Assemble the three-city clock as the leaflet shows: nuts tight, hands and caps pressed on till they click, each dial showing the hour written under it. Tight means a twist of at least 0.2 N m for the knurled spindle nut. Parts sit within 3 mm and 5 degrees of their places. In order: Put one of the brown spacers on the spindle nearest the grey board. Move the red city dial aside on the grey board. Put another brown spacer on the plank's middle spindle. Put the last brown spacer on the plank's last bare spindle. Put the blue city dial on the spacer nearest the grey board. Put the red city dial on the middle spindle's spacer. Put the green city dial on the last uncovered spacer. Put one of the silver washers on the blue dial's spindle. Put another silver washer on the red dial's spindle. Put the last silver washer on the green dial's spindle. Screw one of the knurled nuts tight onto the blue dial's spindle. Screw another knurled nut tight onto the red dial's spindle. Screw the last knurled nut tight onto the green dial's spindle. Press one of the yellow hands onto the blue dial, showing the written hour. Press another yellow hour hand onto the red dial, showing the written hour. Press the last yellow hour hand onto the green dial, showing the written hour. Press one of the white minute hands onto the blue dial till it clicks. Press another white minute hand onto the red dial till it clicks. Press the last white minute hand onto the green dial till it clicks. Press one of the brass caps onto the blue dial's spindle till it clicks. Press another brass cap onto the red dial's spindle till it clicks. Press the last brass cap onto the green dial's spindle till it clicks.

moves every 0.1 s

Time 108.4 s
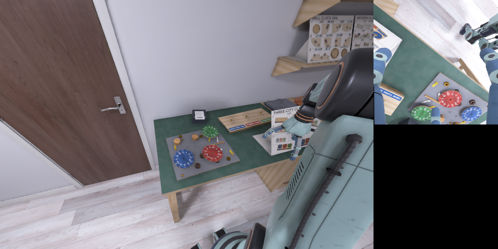C541 R616615348500600500408500460142t500418647i571541647m429541647e563519287 E476541

hold
R500497500
R500489501e500489500
R499480502501500500500e501478500
R499476503e502473500
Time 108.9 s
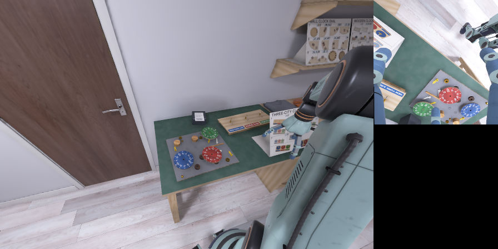C541 R616614349500600501409501460142t500418647i571541647m429541647e563520287 E476541

R499481501e503476501
R501487499e504478502
R501495497499500500500
R501500498
hold
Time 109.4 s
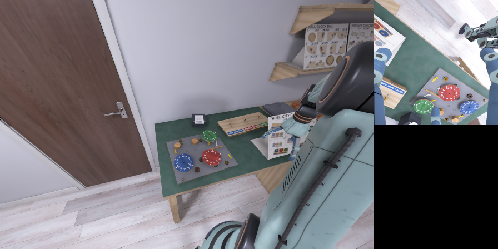C541 R616617348500600500409500460142t500418647i571541647m429541647e564518287 E476541

hold
hold
hold
hold
hold
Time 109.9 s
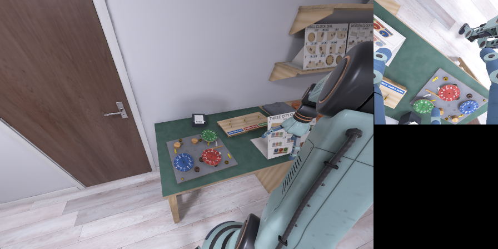C541 R616616348500600500409500460142t500418647i571541647m429541647e564518288 E476541

hold
hold
hold
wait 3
E501501
E515514
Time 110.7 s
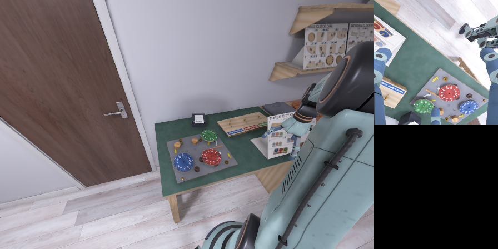C541 R616616348500600500408500460142t500418647i571541647m429541647e564518288 E476541

E539535
E561554
E565557
E547541
hold
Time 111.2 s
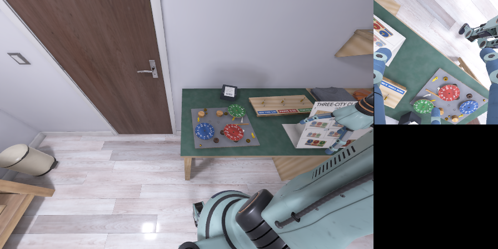C555 R644611315500600500401500486142t500418647i571541647m429541647e578513271 E492555

hold
hold
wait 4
B500499500
B501496499
B503493498
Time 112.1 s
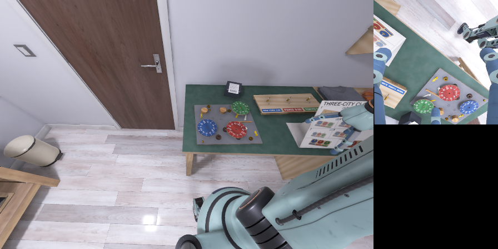C556 R646610313500600500401500488142t500418647i571541647m429541647e579512270 E493556

B504489498
B504486497
B505484496
B506481496
B507479496
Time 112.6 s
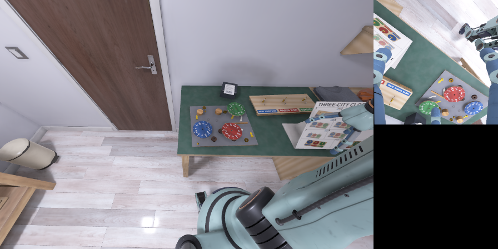C556 R646611313500600500401500488142t500418647i571541647m429541647e579512270 E493556

B508476495
B509473494
B510471494
B510469493
B511468493
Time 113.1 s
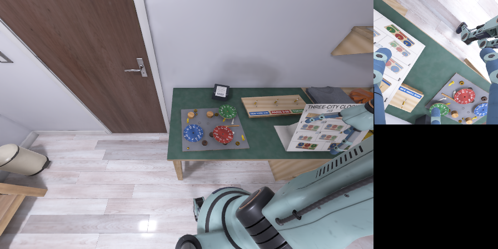C556 R646611313500600500401500488142t500418647i571541647m429541647e579512270 E493556

B511466493
B512464492
B512463492
B512462492
B512462492
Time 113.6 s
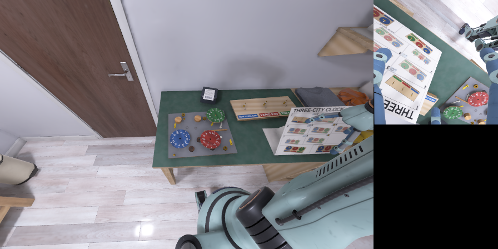C556 R646611313500600500401500488142t500418647i571541647m429541647e578512270 E493556

B513462492
B513461491
B513461491
B512461492
B512461492
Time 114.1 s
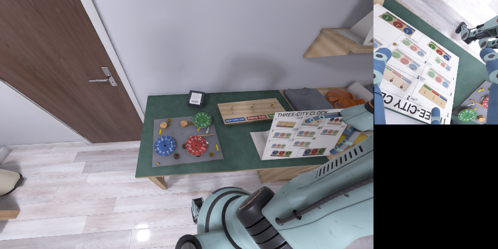C556 R646611313500600500401500488142t500418647i571541647m429541647e579512270 E493556

B512463492
B512464492
B512465492
B511467493
B510469493
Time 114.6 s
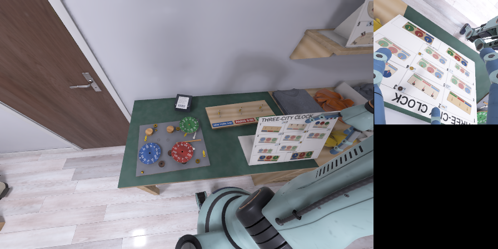C556 R646611313500600500401500488142t500418647i571541647m429541647e578512269 E493556

B510470494
B510471494
B509474495
B507477495
B506480495
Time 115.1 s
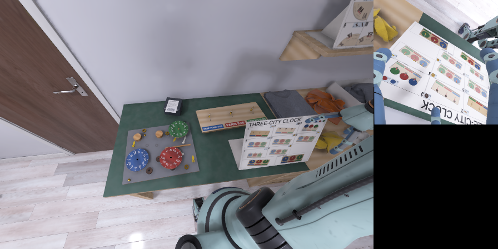C556 R646611313500600500401500488142t500418647i571541647m429541647e578512269 E493556

B506483496
B505485497
B504488498
B503491498
B502494498
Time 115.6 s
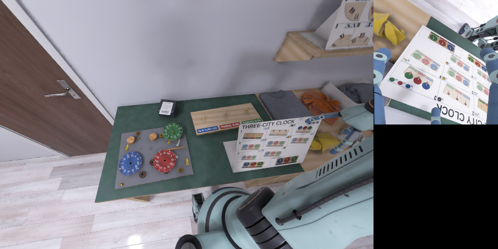C556 R646611313500600500401500488142t500418647i571541647m429541647e578512270 E493556

hold
hold
hold
R500494500t500508500i493496500m507496500
R498488500t500512500i490494500m510494500
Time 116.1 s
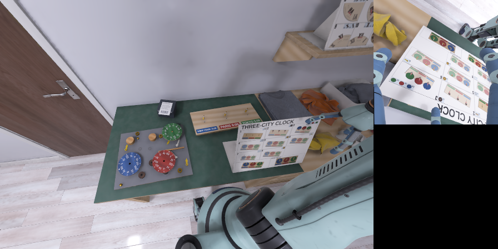C556 R646610313500600500401500488142t500420647i569540647m431540647e578512270 E493556

R485487498500498500500t500511500i490495500m510495500
R470490497500496500500t500508499i491495499m509495499
R457497496500495500500t500506500i491495500m509495500
R448505495500495501500t500505500i491494500m509494500
R446509494500494501500t500506500i490494500m510494500
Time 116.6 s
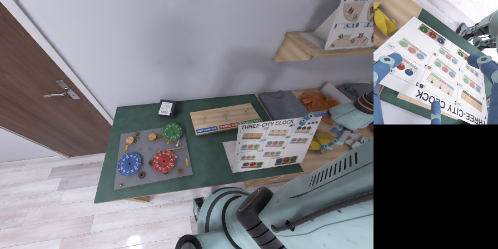C556 R628607311501600500402501481108t500435647i553530647m447531647e565507263 E493556

R445510494500493500500t500507500i490494500m510494500
R445511494499493501500t500508500i490494500m510494500
R445511494499492501500t500508500i490494497m510494497
R445511495500491501500t500508500i490494493m510494493
R445510495500491501500t500508500i490494489m510494489
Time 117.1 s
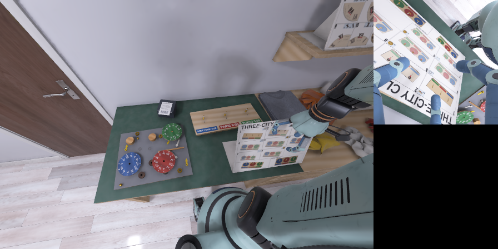C556 R598613308501600500406501467075t500447647i536521644m464521644e550504251 E493556

R445510495500491501500t500509499i493496491m507496491
R446510495500491501500t500512493i496498494m504498494
R446510494500491502500t500512490i497499496m503498496
R446510494500490502500t500511488i498499498
R445511495500490501500t500511495i493496496m507496496
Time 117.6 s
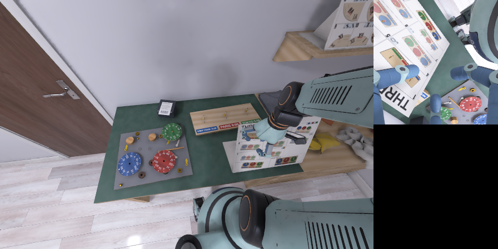C556 R568618305501600500413501451050t500465637i528516633m472516633e546504238 E493556

R445511496500490501500t500499501i500500499m501500499
R445510496500489502500t500499499
R444510495500489502500t500502498i496498499m504498499
R445511495500490502500t500510496i488493494m512493494
R445511495500490502500t500500499i501501501m498501501
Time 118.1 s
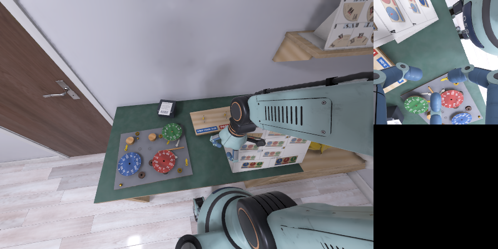C556 R538624302502600500424501435036t500472633i521513630m479512630e553504238 E493556

R444510495500489502500t500497499
R445510496500489502500
R445511496499490502500
R444511496499490501500
R444510496500489501500i501500500
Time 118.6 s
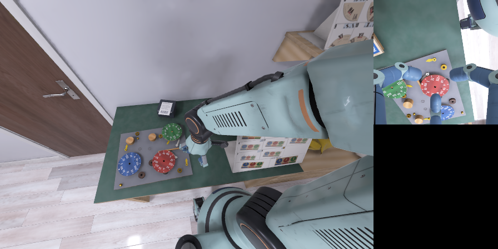C556 R507630299502600500439501421046t500469632i527516632m473516632e547505254 E493556

R444510495500489502500
R443510495499490502500
R444511496499490501500
R444511496500490501500
R444511496500491502500
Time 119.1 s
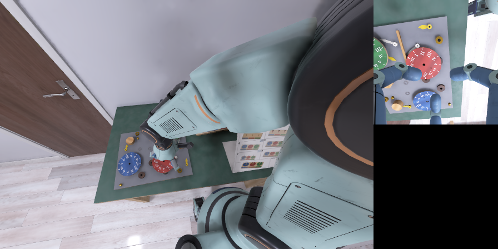C556 R477636296502600500456501410047t500469632i527516633m473516632e528510265 E493556

R444511496499491502500
R443511496499491501500
R444511496500491501500
R445514496500492501500
R453524496500493501500
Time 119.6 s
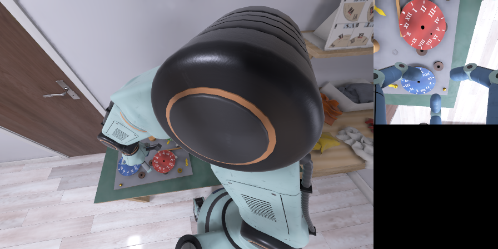C556 R447642294501600500471500404047t500469632i527516633m473516632e506520270 E493556

R463536497500493501500
R479541500500493502500
R493540501500493502500
R499530501500494501500
R500519500500496501500
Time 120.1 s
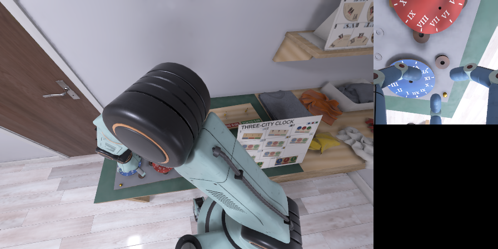C556 R437661293500600499484500401047t500469632i527516633m473516632e491532274 E493556

R500509500501498501500
R500503501501499500500
hold
R500500500
hold
R500502498
